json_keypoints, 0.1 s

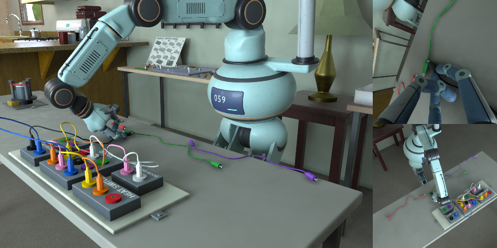R 390 -175 726, -76 4 -64, 64 -3 -76, 18, tips 0 28 103, 10 6 146, -10 6 146. Base. Camera 977 730 1068, -67 -68 -28, -71 70 -1
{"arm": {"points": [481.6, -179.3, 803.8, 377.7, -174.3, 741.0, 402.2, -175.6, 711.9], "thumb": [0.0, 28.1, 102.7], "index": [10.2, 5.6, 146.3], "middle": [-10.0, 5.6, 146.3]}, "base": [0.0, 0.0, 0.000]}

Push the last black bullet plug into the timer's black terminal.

{"arm": {"points": [481.6, -179.2, 802.1, 379.7, -174.3, 737.0, 400.2, -175.3, 712.7], "thumb": [0.0, 28.1, 101.9], "index": [-6.7, -0.3, 135.3], "middle": [6.5, 0.0, 135.2]}, "base": [-0.2, -0.1, 0.000]}
